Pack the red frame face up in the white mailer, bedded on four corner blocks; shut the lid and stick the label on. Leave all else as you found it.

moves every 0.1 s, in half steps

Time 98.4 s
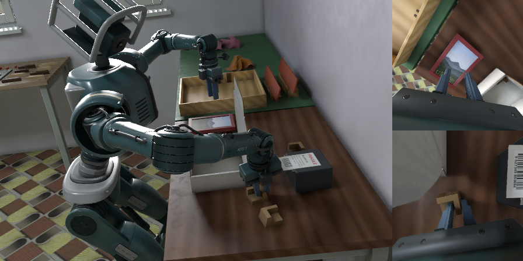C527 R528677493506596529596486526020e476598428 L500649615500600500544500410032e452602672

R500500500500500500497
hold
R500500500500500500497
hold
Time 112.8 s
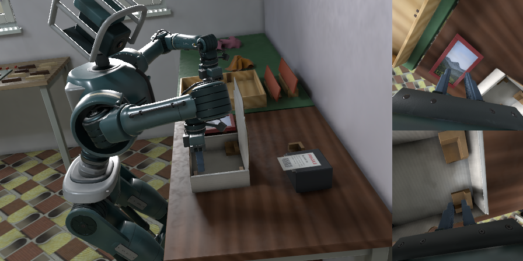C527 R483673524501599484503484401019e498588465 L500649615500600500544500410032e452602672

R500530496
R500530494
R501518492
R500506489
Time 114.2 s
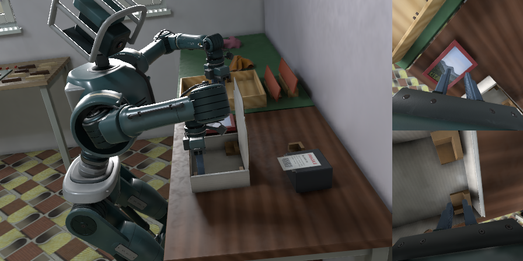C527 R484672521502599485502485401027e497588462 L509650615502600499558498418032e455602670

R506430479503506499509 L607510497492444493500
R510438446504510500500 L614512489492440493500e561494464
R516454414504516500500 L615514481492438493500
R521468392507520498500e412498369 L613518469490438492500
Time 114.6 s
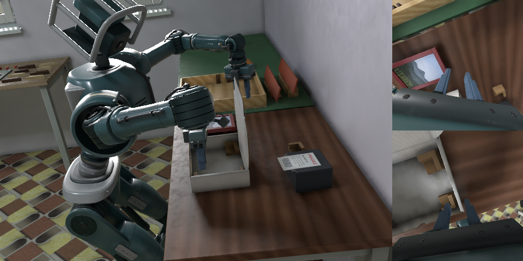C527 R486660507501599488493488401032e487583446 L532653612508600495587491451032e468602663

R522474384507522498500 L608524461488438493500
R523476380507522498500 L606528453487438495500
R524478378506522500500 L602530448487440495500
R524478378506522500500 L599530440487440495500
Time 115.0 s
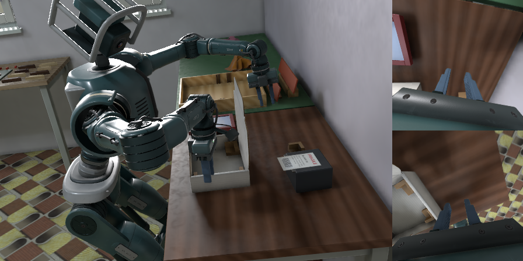C527 R491655482500600494477495403032e463589420 L554659602513599491599486494032e482604650

R521476379506522500500 L595530438485440494500
R522478382506522500500 L591532437484442496500
R521480392504520500500 L582532440486446497500
R516484416502516501500 L562526451488458497500
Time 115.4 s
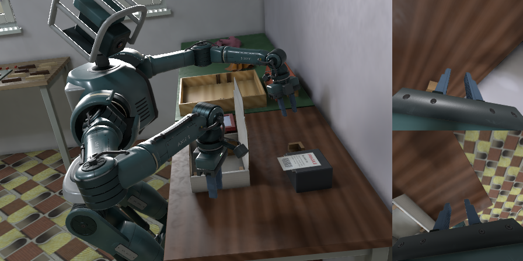C527 R495650459500600500463500407032e441601410 L572666590519597488593486535032e493609632

R511488444502510501500 L540516468492472499500
R506494472 L520508486496486499500
R504498491498502499500
hold
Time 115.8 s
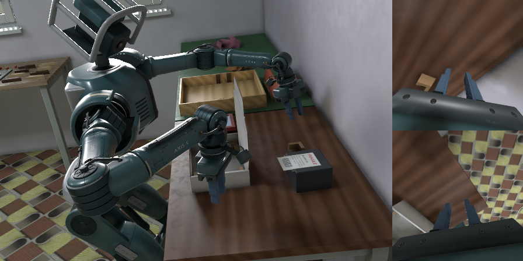C527 R496649454500600500460500408032e436603409 L575667587521597488589486544032e496610625

hold
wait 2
L501498498
hold
hold
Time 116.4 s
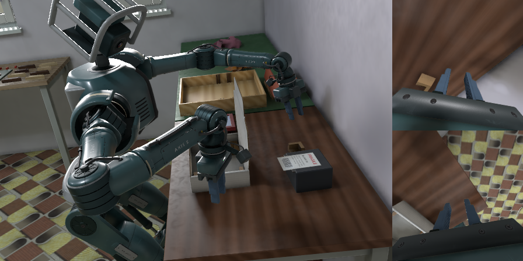C527 R496649454500600500460500408032e437603409 L576667587521597488589486543032e496610625

hold
B500500499
B498504491
B495511478
L500500500 B491519462
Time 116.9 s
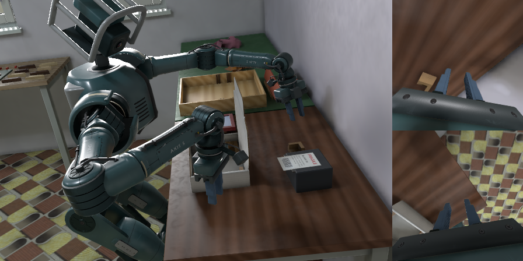C527 R493649454500600500457500409032e432603410 L576667584521597487590486541032e498610625

B488526448
B487531438
B486534433
B486534432
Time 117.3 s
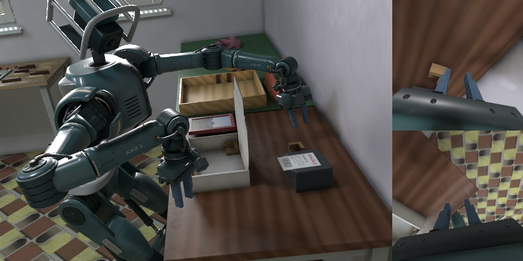C527 R471649454500600500443500418032e404603421 L575667567518597484596486525032e505610621

B486532436
B488528444
B490522455
B493515469
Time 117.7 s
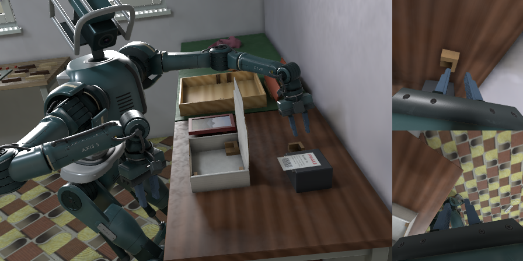C527 R450649457500600500430500429032e378603436 L572667552515597481599486508032e512610616

B497507485
hold
hold
hold
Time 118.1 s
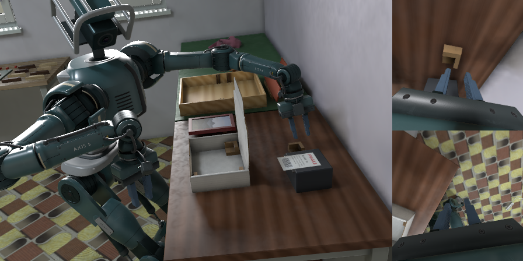C527 R447649458500600500428500431032e375603439 L572667549515597480599486506032e513610615

hold
hold
L500518500500500500497
L501534503
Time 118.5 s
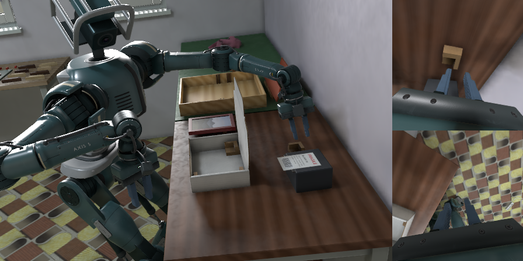C527 R447649458500600500428500431032e375603439 L571670549515597480599486506029e513611615

L501546503500500500497
L501548503
L500540500498500499497
L500528500
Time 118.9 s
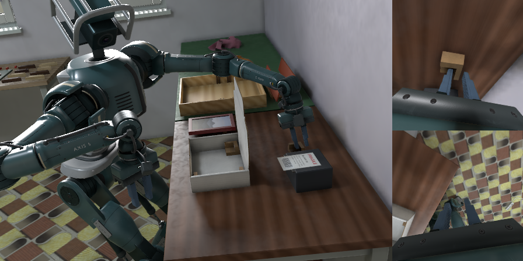C527 R447649458500600500428500431032e375603439 L572678550515597480599486506023e513615615

L500514500500500500497
L500508500
L500502500500500500497
hold
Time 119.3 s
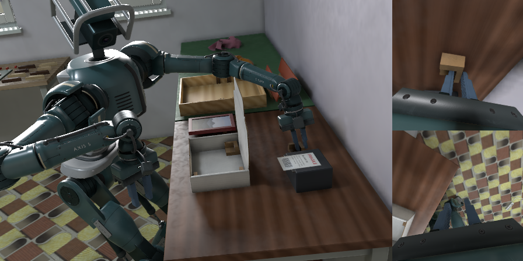C527 R447649458500600500428500431032e375603439 L572680550515597480599486506017e512616615

L500500500500500500497
L500500500
L500496500500500500497
L499478504
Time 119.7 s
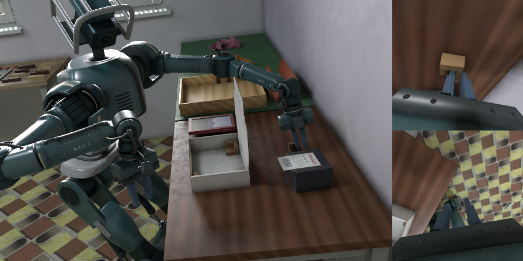C527 R447649458500600500428500431032e375603439 L572679550515597480599486506014e512616615

L496456509500496500500
L490438526501490503500
L479432548501482503500
L465434572500474504500
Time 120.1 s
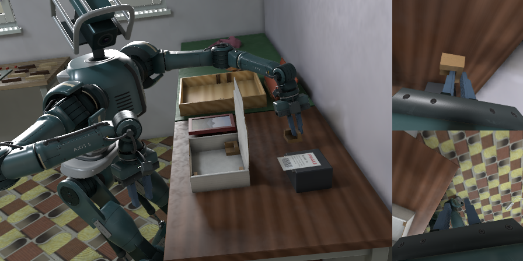C527 R447649458500600500428500431032e375603439 L569666557516597482598487515013e513610623

L454440589502466505500
L447444597502462505500
L441446597502462505500
L434446592502462505500
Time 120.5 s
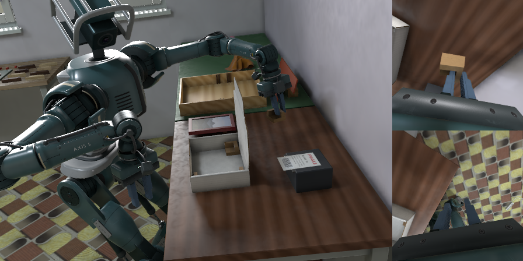C527 R447649458500600500428500431032e375603439 L557654577517598487591489540013e509604645

L429446588503460503500
L420448583503460503500
L413452575503462503500
L402456563503462503500e456482562
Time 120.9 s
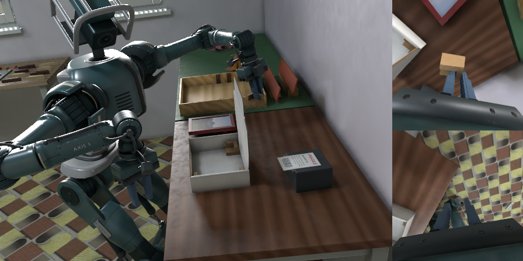C527 R447649458500600500428500431032e375603439 L540643593519598494576490564013e500600663

L395464549503460503500e460486553
L388474529502460501500e469486535
L383488508502460501500
L384504483502460501500
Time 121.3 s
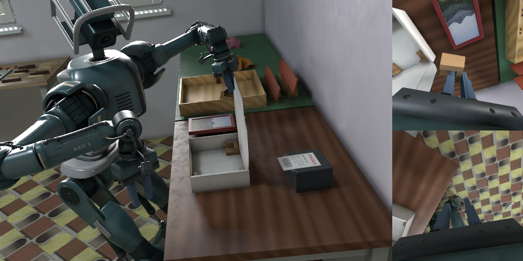C527 R447649458500600500428500431032e375603439 L516639598520598500554489583013e494597671

L392518462502460501500
L402532442503462499500
L414544430501462498500
L427554418501462498500
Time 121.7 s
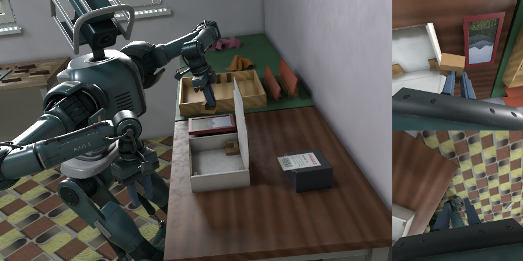C527 R447649458500600500428500431032e375603439 L497646586521598507529487595013e503594658

L439560414499460497500e556498363
L450562414500462496500e543506358
L459560419500466496500e528518367
L471548437499474497500e514518403
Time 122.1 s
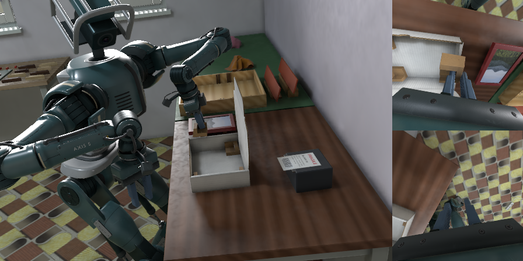C527 R447649458500600500428500431032e375603439 L486658568521597513504486599013e512596628

L484530457499482497500e505512438
L493514480498490499500e502510473
hold
L500500500
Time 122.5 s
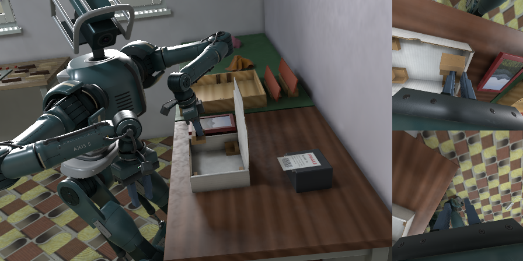C527 R447649458500600500428500431032e375603439 L485661564521597514497486599013e513598620

hold
L500504500
L498518499
L498536499
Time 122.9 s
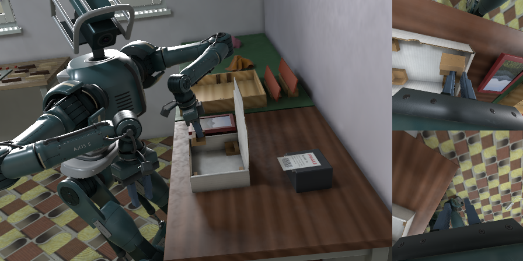C527 R447649458500600500428500431032e375603439 L485664564521597514497487599013e513599620

L498552499
L497560501
L495554502
L495542502500500500496
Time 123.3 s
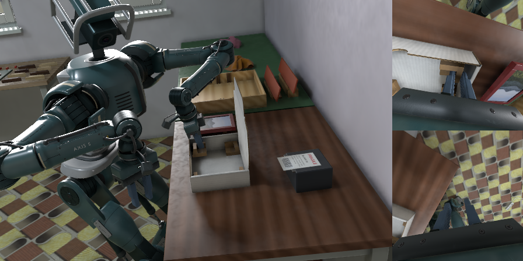C527 R447649458500600500428500431032e375603439 L484675565521597514497486599013e513606618

L497526503500500500509
L497514501500498500510
L498506499500500500505
hold
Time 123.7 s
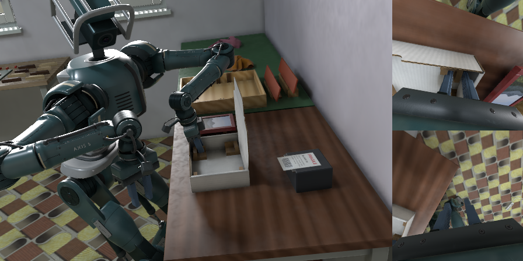C527 R447649458500600500428500431032e375603439 L483678565521597514497486599018e513608618

hold
L500500500
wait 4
L500480500
L500462496
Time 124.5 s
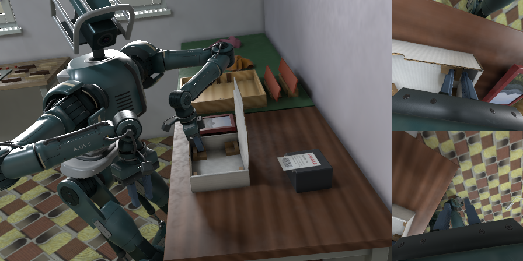C527 R447649458500600500428500431032e375603439 L483675565521597514497486599018e513608618

L501470470
L501492449
L501512460e496504460
L501522486e500508485
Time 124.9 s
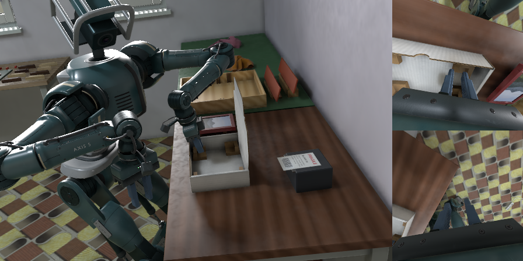C527 R447649458500600500428500431032e375603439 L484675557521597514497486599018e513606611

L501528503e500512500
L500528506
L497518507
L496506509
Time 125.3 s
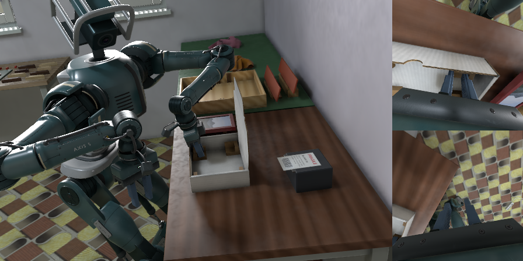C527 R447649458500600500428500431032e375603439 L483679558521597514497486599018e513609611

L496502511
L496500511
hold
hold
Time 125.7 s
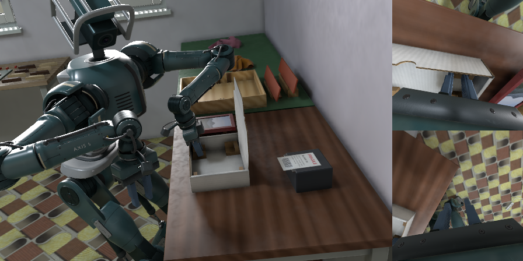C527 R447649458500600500428500431032e375603439 L483679560521597514497486599018e513609613

hold
L503478497
L504456495500500500507
L504438501501510503500
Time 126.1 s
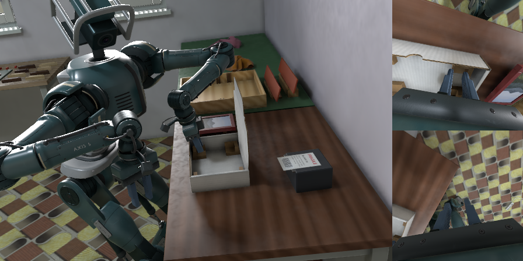C527 R447649458500600500428500431032e375603439 L483673560521597514498486599025e513606613

L506432511504524506511
L514442529507546509500
L522462549510566513500
L525476561513580516500
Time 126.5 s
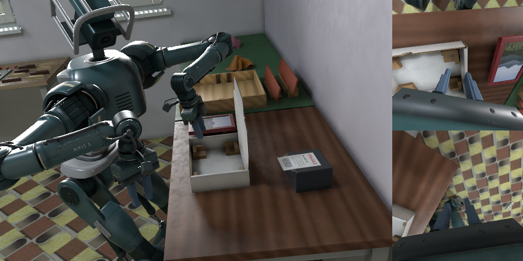C527 R447649458500600500428500431032e375603439 L487662567518598511536483592032e513599623

L528484565513586516500e486488596
L530486565511588515500e479488603
L530486567511588515500
L529486569509588514500
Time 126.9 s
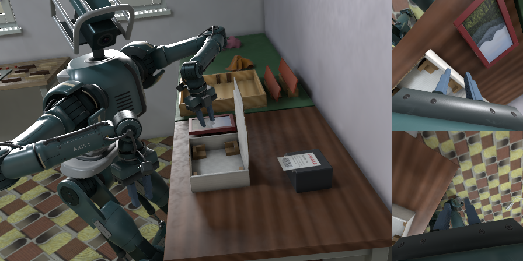C527 R447649458500600500428500431032e375603439 L493659581514599509585484551032e509598645

L530486567509590514500
L530484567508590512500
L530484565506590511500
L530486567506590511500
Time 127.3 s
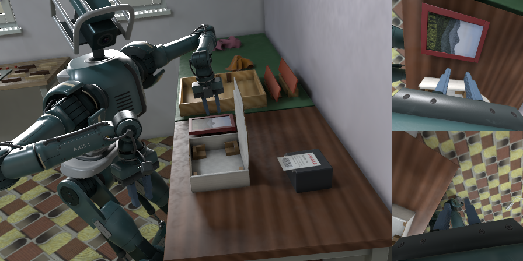C527 R447649458500600500428500431032e375603439 L499656595509599505599491489032e499600665

L530486567506592511500
L530484567505592510500
L530484567503590510500
L530486567501590509500
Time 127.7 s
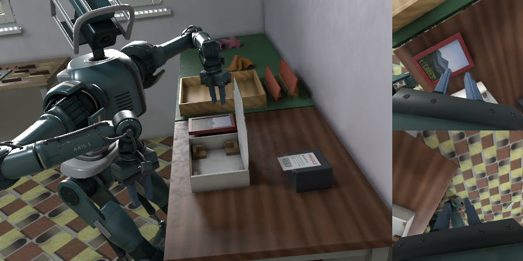C527 R447649458500600500428500431032e375603439 L506653610505600503572498431032e486603679

L530486565502590507500
L529486563502588507500
L527486558500582506500
L519490546499562504500
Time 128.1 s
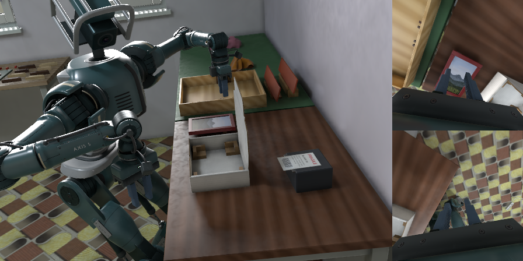C527 R447649458500600500428500431032e375603439 L512650623501600500520500402032e476605687

L512494530499542502500
L508498514502522501500
L503500503
L500500500
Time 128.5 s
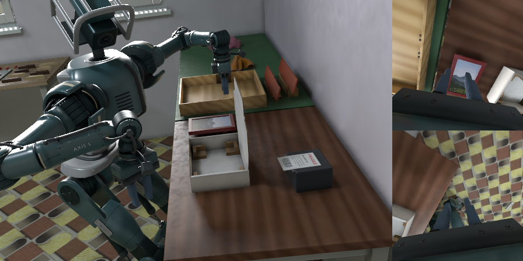C527 R447649458500600500428500431032e375603439 L513649626500600500506500400032e473605688

L500500500500500500500
L500500500
B499499501
B494497511
B484494527
B472490545
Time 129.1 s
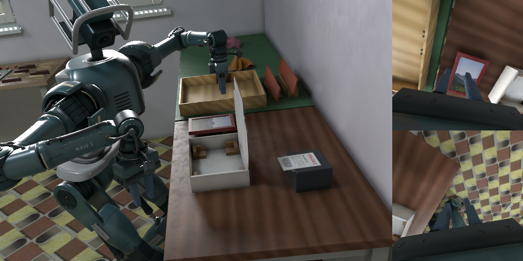C527 R448649459500600500430500428032e376603438 L508649629500600500509500400032e466605690

B464486557
B461484563
B463485560
B470488550
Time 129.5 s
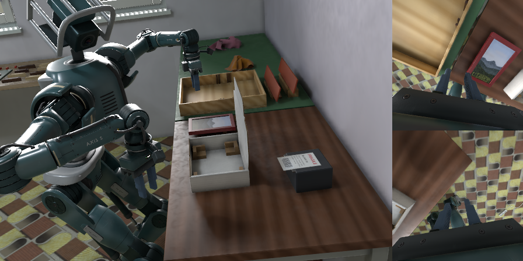C527 R450649468500600500444500417032e383603434 L479649646500600500527500404032e428605699

B480492534
B491496515
hold
hold
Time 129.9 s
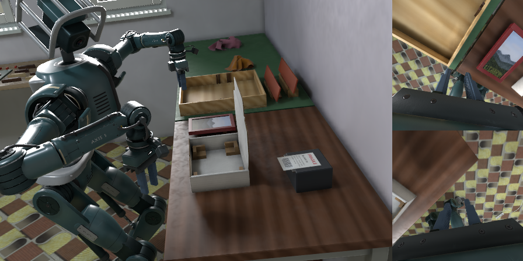C527 R450649471500600500449500414032e386603433 L469649650500600500533500405032e414605700

hold
hold
hold
hold
R500494500e500494500 L500494500e500494500
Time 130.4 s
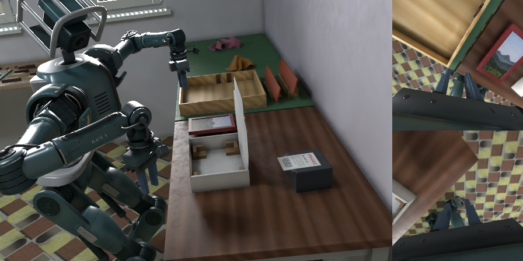C527 R450649471500600500449500414032e386603433 L469649650500600500532500405032e415605700

R500482500e500482500 L500482500e500482500
R500468500e500468500 L500468500e500468500
R500458500e500460500 L500458500e500460500
R500450500e502456501 L500450500e502456501
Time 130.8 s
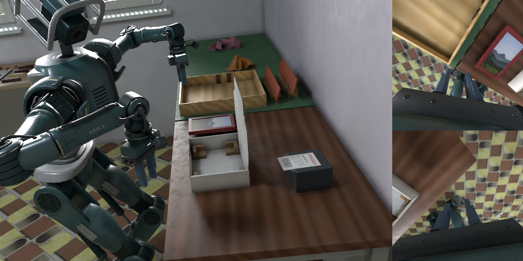C527 R450642471500600500449500414032e386597433 L469642650500600500532500405032e415600700

R500446500e502454501 L500446500e503456499
R500452500e500456500 L500452500e500456500
R500458500e500458500 L500458500e500458500
R500464500e500460500 L500462500e500460500
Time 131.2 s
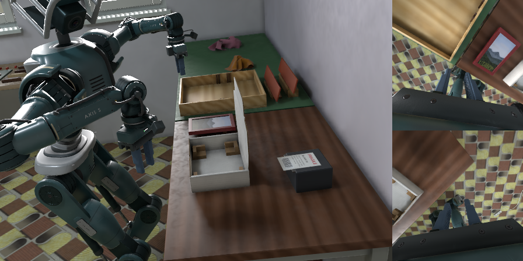C527 R450631471500600500449500414032e386588433 L469632650500600500532500405032e415590700

R500462500e500460500 L500460500e500460500
R500458500e500460500 L500458500e500458500
R500460500e500458500 L500460500e500458500
R500460500e500458500 L500460500e500458500
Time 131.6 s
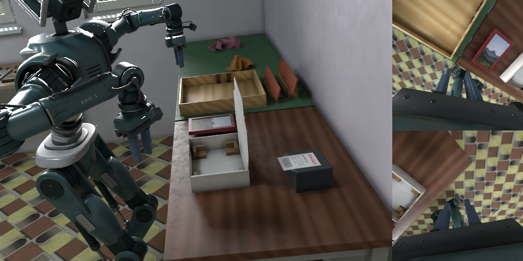C527 R450623471500600500449500414032e386579433 L469623650500600500532500405032e415582700

R500458500e500458500 L500460500e500458500
R500458500e500458500 L500458500e500458500
R500458500e500458500 L500458500e500458500
R500458500e500458500 L500458500e500458500
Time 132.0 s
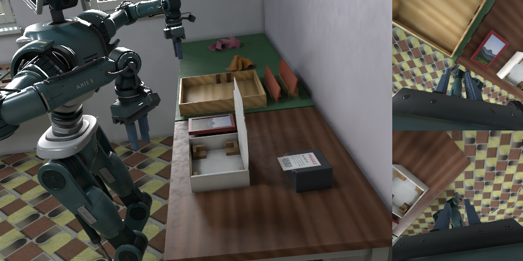C527 R450614471500600500449500414032e386570433 L469614650500600500532500405032e415573700

R500462500e500458500 L500462500e500458500
R500472500e498460499 L500472500e497460501
R500484500e498474499 L500484500e497474501
hold
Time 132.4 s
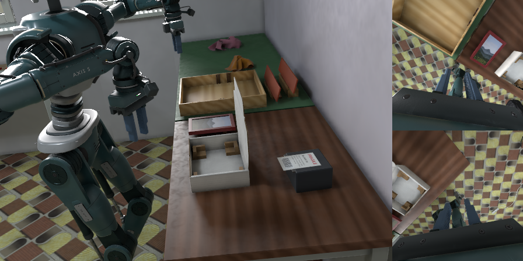C527 R450609471500600500449500414032e386563433 L469609650500600500532500405032e414565700

hold
hold
hold
R517504500502480501500 L511524489500504500494
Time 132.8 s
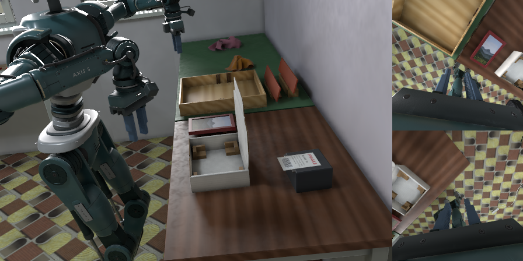C527 R450609471500600500450500413032e386563433 L469609650500600500532500405030e414565700

R538510502504460500500 L523552479500508500500
R554516504504444500500 L535576471500512500500
R562516505505434498500 L539588466500514500500
R564516506505428498500 L541594462500514500500
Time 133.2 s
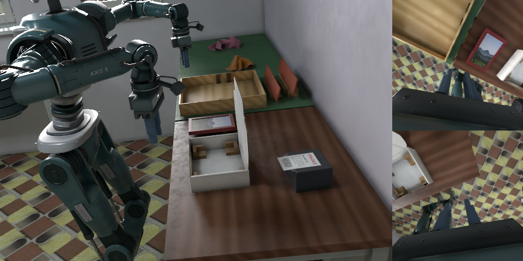C527 R462612472500600504491504401032e394559434 L476626644500600500524500403026e423567698

R565518504505426498500e555478513 L542596463500514500500e561516475
R567520505508426497500e556480516 L542598463498516499500e561518470
R567518505509426495500 L542596463499516497500
R564518506507426494500 L541596460501514498500
